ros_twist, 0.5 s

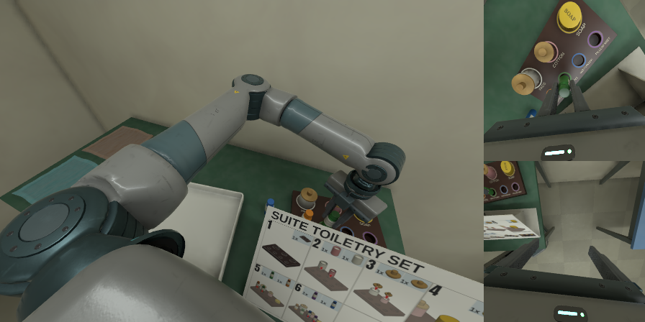R 341 -497 373, 0 0 -100, 0 -100 0, 128. L 478 -55 90, 0 0 -100, -43 -90 0, 29. Base. Head 34 46. Camera 121 43 603, 57 40 -72, 57 -82 0

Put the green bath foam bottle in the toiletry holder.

right_twist: {linear: {x: 0.000, y: 0.000, z: 0.000}, angular: {x: 0.00, y: 0.00, z: 0.00}}
right_gripper: {position: 0.128}
left_twist: {linear: {x: 0.000, y: 0.000, z: -0.041}, angular: {x: 0.00, y: 0.00, z: 0.00}}
left_gripper: {position: 0.025}
cmd_vel: {linear: {x: 0.000, y: 0.000}, angular: {z: 0.000}}
head: {pan: 0.00, tilt: 0.00}
